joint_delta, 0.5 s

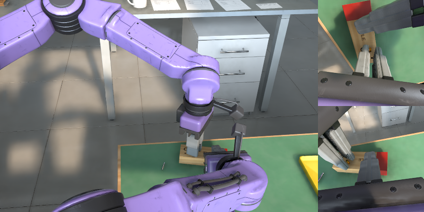R joints 97 -9 31 42 60 -52 88, 642 148 822, 11 89 -44, 99 -12 1, 0. L joints 113 25 51 76 95 83 -24, 590 167 826, 0 0 -100, -62 -78 0, 12. Torso joints 627. Camera 376 -422 1403, 17 79 -59, 98 -20 1

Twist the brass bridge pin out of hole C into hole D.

R482486485473490491524500 L486495500485501495495500 T499
